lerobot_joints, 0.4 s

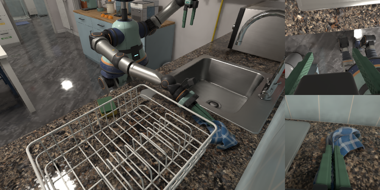R joints 85 13 -82 23 -118 21 23, 838 -244 933, 93 3 -36, 3 -100 -2, 3. L joints 145 44 -108 89 129 -113 46, 372 250 1119, -1 0 -100, 0 -100 0, 80. Torso joints 220. Camera 957 -718 1380, -58 55 -61, 69 72 -1
{"right_j1.pos": 85.3, "right_j2.pos": 12.9, "right_j3.pos": -82.1, "right_j4.pos": 22.6, "right_j5.pos": -118.2, "right_j6.pos": 20.8, "right_j7.pos": 22.7, "right_grip.pos": 4, "left_j1.pos": 145.2, "left_j2.pos": 44.5, "left_j3.pos": -108.2, "left_j4.pos": 88.7, "left_j5.pos": 129.2, "left_j6.pos": -112.8, "left_j7.pos": 45.8, "left_grip.pos": 100, "t1.pos": 220.0}

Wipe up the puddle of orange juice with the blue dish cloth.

{"right_j1.pos": 87.1, "right_j2.pos": 24.4, "right_j3.pos": -84.9, "right_j4.pos": 45.6, "right_j5.pos": -126.4, "right_j6.pos": 33.0, "right_j7.pos": 37.1, "right_grip.pos": 7, "left_j1.pos": 145.2, "left_j2.pos": 44.5, "left_j3.pos": -108.2, "left_j4.pos": 88.7, "left_j5.pos": 129.2, "left_j6.pos": -112.8, "left_j7.pos": 45.8, "left_grip.pos": 100, "t1.pos": 220.0}
